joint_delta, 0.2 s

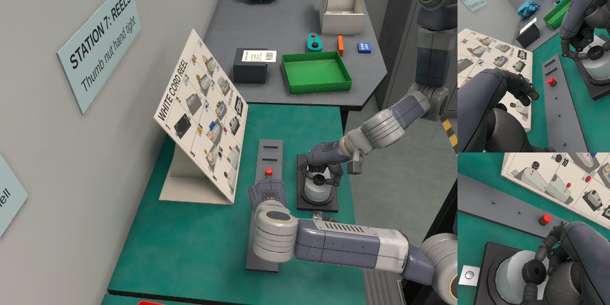R joints 68 -10 -123 98 -45 -92 70, 334 25 61, 0 0 -100, 93 -38 0, 18, tips 16 24 107, 17 69 108, 6 46 63, -10 43 56, -22 41 51. L joints 56 33 -56 79 84 -91 -81, 451 167 122, 4 -34 -94, -9 94 -34, 65, tips 15 -7 125, 24 -87 126, 7 -86 125, -10 -40 66, -21 -39 60. Torso joints 744. Base. Camera 459 691 794, 12 -72 -69, -99 -11 -6

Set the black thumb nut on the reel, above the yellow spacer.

R452637509575665590357503t500498500i499503500m500500502r500500501l501499501 L499500500500500501501501t500500500i500500500m500500500r500500499l500500500 B500500500
